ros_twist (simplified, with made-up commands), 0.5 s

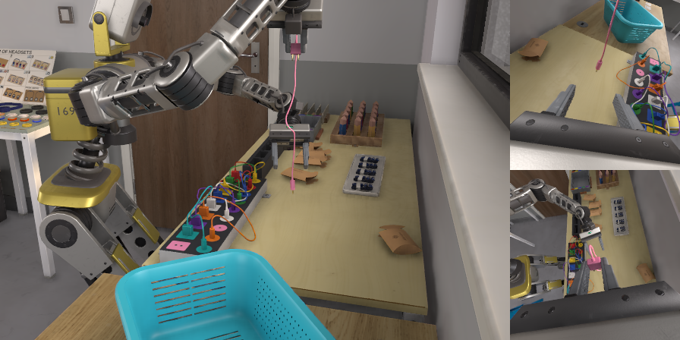R 493 -201 1204, 9 64 -77, 99 -14 0, 22. L 500 -54 883, 0 -82 -57, -100 0 0, 70. Base. Camera 405 -1307 1320, 0 94 -34, 100 0 0

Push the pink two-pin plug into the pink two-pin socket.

right_twist: {linear: {x: 0.000, y: 0.000, z: 0.000}, angular: {x: 0.00, y: 0.00, z: 0.00}}
right_gripper: {position: 0.000}
left_twist: {linear: {x: -0.002, y: -0.084, z: -0.023}, angular: {x: 0.19, y: -0.06, z: 0.00}}
left_gripper: {position: 0.044}
cmd_vel: {linear: {x: 0.000, y: 0.000}, angular: {z: 0.000}}
